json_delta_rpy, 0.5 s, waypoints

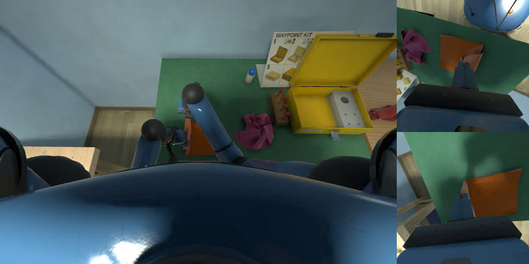R 437 50 164, 17 14 -98, -6 -99 -15, 3. L 292 57 166, 10 -38 -92, -1 92 -39, 4. Base. Head 0 69. Camera 86 -1 834, 36 0 -93, 0 -100 0

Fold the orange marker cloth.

{"right": {"position": {"x": 3.8, "y": -86.2, "z": -65.6}, "rotation": {"roll": -5.8, "pitch": 6.3, "yaw": -3.1}, "grip": 0.00}, "left": {"position": {"x": 0.4, "y": -87.2, "z": -67.1}, "rotation": {"roll": -0.6, "pitch": -0.1, "yaw": 0.0}, "grip": 0.00}, "base": {"forward": 0.0, "left": 0.1, "turn_left": 0.0}}
